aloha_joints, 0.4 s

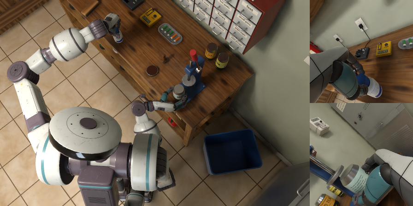R joints 24 6 -22 132 95 101 -36, 514 -317 866, 79 -59 -17, -60 -80 0, 57, tips 21 17 153, 30 93 154, 6 95 154. L joints 113 37 -78 99 47 -73 53, 865 73 953, 13 5 -99, -98 18 -12, 28, tips 22 -33 153, 30 -83 154, 5 -80 154. Torso joints 357. Camera -45 -301 2307, 32 8 -94, 6 -100 -6
[1.977, 0.645, -1.354, 1.736, 0.822, -1.272, 0.917, 0.24, 0.022, -0.033, 0.153, 0.030, -0.083, 0.154, 0.005, -0.080, 0.154, 0.411, 0.108, -0.380, 2.305, 1.658, 1.765, -0.636, 0.48, 0.021, 0.017, 0.153, 0.030, 0.093, 0.154, 0.006, 0.095, 0.154, 0.357]

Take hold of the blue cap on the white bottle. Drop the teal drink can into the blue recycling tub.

[1.947, 0.716, -1.426, 1.948, 0.580, -1.041, 0.725, 0.11, 0.023, -0.054, 0.147, 0.029, -0.069, 0.151, 0.006, -0.073, 0.152, 0.230, 0.171, -0.544, 2.418, 1.451, 1.781, -0.488, 0.35, 0.022, 0.039, 0.150, 0.030, 0.078, 0.152, 0.006, 0.086, 0.152, 0.356]
